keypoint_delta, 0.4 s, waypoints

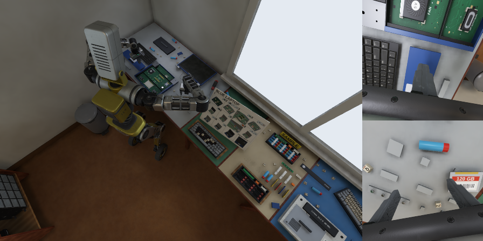R 24 1194 773, 0 100 5, 98 1 -20, 92. L -407 1189 1124, 0 100 0, -75 0 -66, 0. Base. Camera 1268, -2 91 41, 100 2 0

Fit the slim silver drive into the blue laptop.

R595502460506500511492498467 L500500500 B500500500
